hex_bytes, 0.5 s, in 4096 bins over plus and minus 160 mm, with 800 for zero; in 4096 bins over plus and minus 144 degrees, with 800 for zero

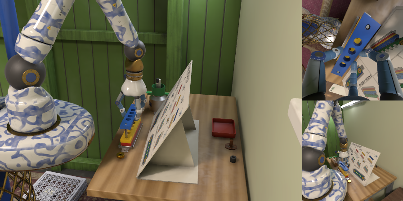R -67 574 1112, -4 100 2, 98 4 -17, 40, tips 0 -34 147, 19 15 144, -19 15 144. Base. Camera 669, 0 42 91, 100 0 0

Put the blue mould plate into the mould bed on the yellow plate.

80580384B800800800D30800800800800800800800800800800800800
